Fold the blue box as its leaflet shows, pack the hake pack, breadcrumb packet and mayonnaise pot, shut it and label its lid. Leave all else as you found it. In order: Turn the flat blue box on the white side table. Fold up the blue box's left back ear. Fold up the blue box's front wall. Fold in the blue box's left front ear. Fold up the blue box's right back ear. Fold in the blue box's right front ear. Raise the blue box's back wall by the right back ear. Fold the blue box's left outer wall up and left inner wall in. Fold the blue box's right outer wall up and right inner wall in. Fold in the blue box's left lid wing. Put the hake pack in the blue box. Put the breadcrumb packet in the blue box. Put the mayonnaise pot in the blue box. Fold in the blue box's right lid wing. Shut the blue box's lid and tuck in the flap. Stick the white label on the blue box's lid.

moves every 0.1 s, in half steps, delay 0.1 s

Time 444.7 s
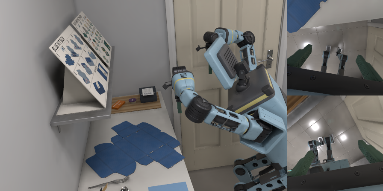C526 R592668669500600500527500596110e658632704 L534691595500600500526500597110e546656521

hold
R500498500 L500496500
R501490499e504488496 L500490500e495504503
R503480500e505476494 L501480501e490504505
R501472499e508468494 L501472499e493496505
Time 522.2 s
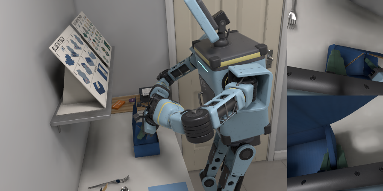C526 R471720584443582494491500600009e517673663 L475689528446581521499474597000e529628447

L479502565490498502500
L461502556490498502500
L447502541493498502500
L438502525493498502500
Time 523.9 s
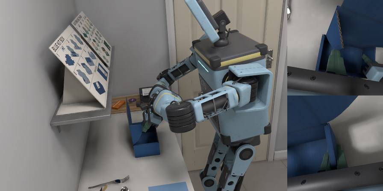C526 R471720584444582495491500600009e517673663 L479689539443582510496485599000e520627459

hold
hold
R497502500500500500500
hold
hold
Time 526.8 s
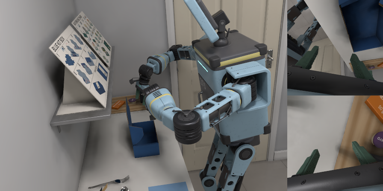C526 R472704648473596497448488585081e542642703 L505678548517587546411493544080e527635451

L514496505509488484500
hold
hold
hold
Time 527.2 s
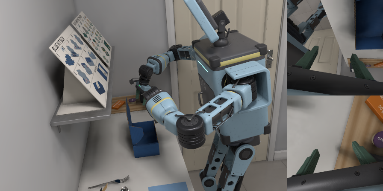C526 R472704648473596498448488585081e542642703 L508677548521583552407500538080e528636450

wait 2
R501500499 L501500501
L503500500
R503500500 L503500500
hold
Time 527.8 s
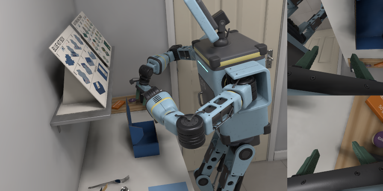C526 R472704648473596498448488585081e542642703 L508677548521583552407500538080e528636449

hold
hold
B500498504
B500493514
B500487529
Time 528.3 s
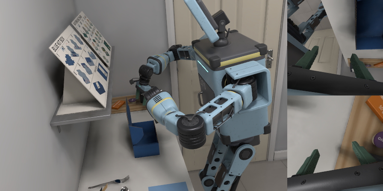C526 R472704647473596497448488584081e541642703 L508677548520583552407499537080e529636450

B500480544
B500474556
B500470565
B501467569
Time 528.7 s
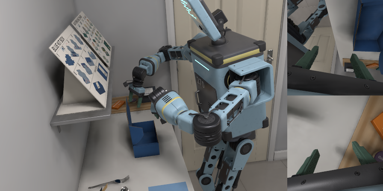C526 R460704639474596494436488576081e524642705 L511677547513583555403499523080e542636451

B501467570
B501469567
B501472561
B501477551
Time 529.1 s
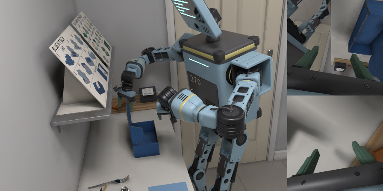C526 R445704626476596488422488561081e494642703 L514677546501583556400499502080e565636459

B500483539
B500489524
B500496509
hold
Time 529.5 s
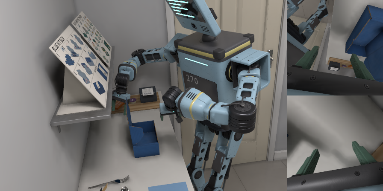C526 R439705618477596486416488553081e476642698 L515677545495583556400500492080e578636465

hold
hold
hold
R496502507501498499500 L494502497
